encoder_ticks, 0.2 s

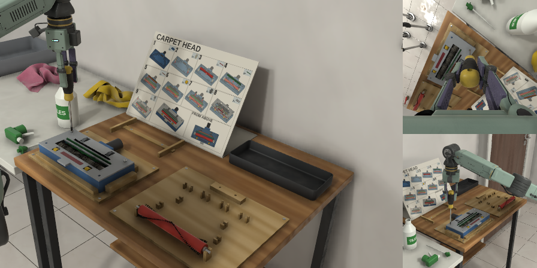R joints -75 117 86 64 67 104 -117, 683 373 214, 0 0 -100, 83 56 0, 31. Torso joints 602. Base. Camera 20 -667 706, 68 55 -48, 65 -76 4
1198,3380,3031,2776,2807,3236,712,31,602,0,0,2048

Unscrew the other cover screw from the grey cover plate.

1198,3378,3032,2776,2808,3235,712,22,601,0,0,2048
